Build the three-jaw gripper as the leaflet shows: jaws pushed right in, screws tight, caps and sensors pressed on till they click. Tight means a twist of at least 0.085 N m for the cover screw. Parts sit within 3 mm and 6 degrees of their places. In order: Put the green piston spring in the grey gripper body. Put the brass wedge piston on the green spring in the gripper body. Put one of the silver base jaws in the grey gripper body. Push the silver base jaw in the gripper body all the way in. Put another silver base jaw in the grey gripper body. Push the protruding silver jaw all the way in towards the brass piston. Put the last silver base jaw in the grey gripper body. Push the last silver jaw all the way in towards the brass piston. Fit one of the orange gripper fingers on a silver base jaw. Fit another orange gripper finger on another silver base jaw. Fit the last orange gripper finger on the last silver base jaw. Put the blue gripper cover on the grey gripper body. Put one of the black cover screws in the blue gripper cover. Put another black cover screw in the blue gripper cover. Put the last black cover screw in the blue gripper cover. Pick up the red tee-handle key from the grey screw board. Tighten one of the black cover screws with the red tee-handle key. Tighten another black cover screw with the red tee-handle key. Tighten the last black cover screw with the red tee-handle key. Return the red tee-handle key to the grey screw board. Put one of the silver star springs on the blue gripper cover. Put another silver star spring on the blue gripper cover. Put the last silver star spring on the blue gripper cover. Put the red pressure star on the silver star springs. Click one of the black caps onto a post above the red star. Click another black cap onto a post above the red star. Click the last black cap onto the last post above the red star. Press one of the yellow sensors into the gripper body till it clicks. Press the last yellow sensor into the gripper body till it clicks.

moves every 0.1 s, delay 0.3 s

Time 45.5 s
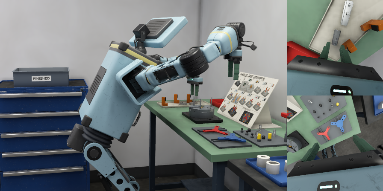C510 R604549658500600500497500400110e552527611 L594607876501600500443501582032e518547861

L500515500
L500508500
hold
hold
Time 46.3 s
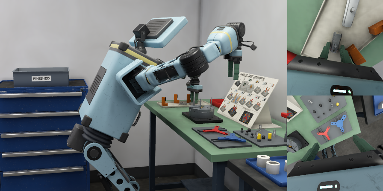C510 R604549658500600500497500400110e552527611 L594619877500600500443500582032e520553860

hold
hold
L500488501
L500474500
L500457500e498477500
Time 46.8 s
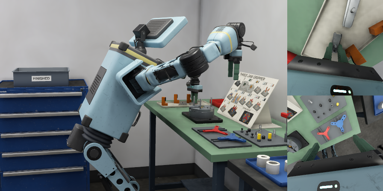C510 R604549658500600500497500400110e552527611 L594619876500600500443500582017e520553860

L500446499
L501439497500499500500
L500443494
L501454482500496500500
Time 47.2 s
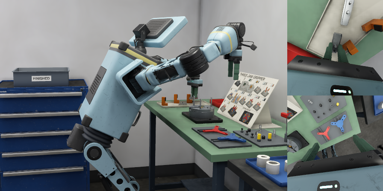C510 R604548658500600500497500400110e552527611 L594606877500600500443500582017e519548860

L502469466500492500500e497482497
L503484451500488500500
L503494443500486500500
L503498439500485500500
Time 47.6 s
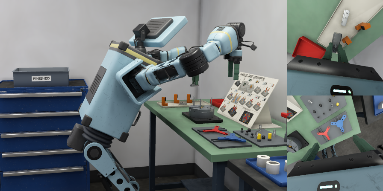C510 R604549658500600500497500400110e551527611 L595583869500600500438500578017e518536859

L504499438499485500500e510494491
L504500437499485500500e514492487
L503500438500485500500e515492485
L503500438500486500500e517492482
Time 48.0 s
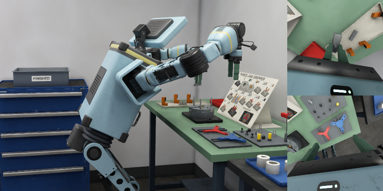C510 R604549658500600500497500400110e552527611 L596581846500600500424500565017e519534858

L504500438499486500500e519493479
L503504441499486500500e520496478
L503510447499487500500e519500479
L502526462500491500500e515507485
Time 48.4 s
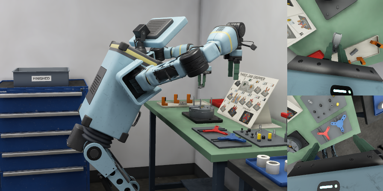C510 R604549658500600500497500400110e552527611 L597581819500600500412500547017e525530851

L501541478500495500500e512516492
L500546491e507521500
L500542499499499500500e504520502
L500529501e502514502
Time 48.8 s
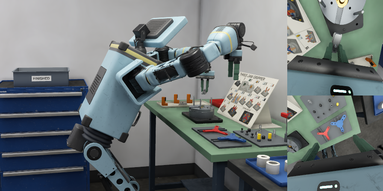C510 R604549658500600500497500400110e552527611 L598589799500600500405500532017e533531843

L500518500e502508500
L500508500
L500504500
hold
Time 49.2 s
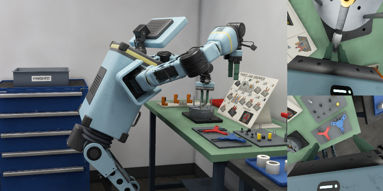C510 R604549658500600500497500400110e552527611 L598605798499600499405500530017e535539843

hold
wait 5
L499501497501500500500
L499502494
L499501494
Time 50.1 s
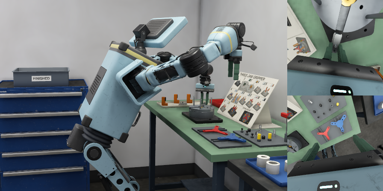C510 R604549658500600500497500400110e552527611 L598607798499600499405500530017e536540842

L499500496
L499499498
hold
hold
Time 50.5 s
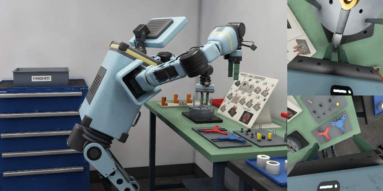C510 R604549658500600500497500400110e552527611 L597608796500600500405499530017e536540841

L500498499
L500497499
hold
L499498499
L499498499
